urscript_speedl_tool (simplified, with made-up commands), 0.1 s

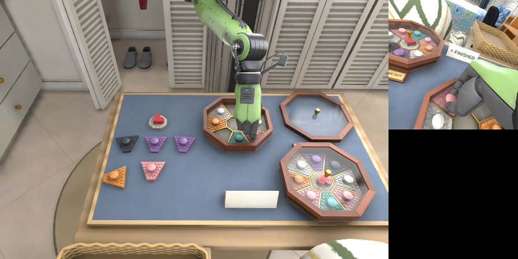R 165 559 480, 19 98 0, -23 5 -97, 8, tips 15 30 125, 16 61 126, 7 45 63, -10 43 56. Base. Camera 604, 1 75 66, 100 -1 0

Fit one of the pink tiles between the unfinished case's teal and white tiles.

speedl(in_tool([0.000, 0.000, 0.000, 0.00, 0.00, 0.00]), a=5)
rq_move(237)
set_thumb([0.001, -0.041, 0.010])
set_index([-0.001, 0.040, 0.010])
set_middle([0.000, 0.000, 0.000])
set_ring([0.000, 0.000, 0.000])
set_base([0.000, 0.000, 0.00])
